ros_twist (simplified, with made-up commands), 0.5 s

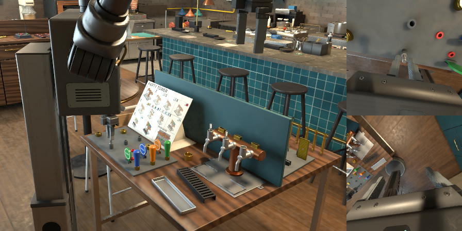R 436 -340 690, 0 0 -100, 0 -100 0, 110. L 72 508 78, 0 0 -100, 47 -88 0, 22. Base. Camera 140 -1113 817, 14 92 -36, 99 -15 2

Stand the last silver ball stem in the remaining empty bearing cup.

right_twist: {linear: {x: 0.000, y: 0.000, z: 0.000}, angular: {x: 0.00, y: 0.00, z: 0.00}}
right_gripper: {position: 0.110}
left_twist: {linear: {x: -0.001, y: 0.000, z: -0.017}, angular: {x: 0.00, y: 0.00, z: 0.00}}
left_gripper: {position: 0.007}
cmd_vel: {linear: {x: 0.000, y: 0.000}, angular: {z: 0.000}}
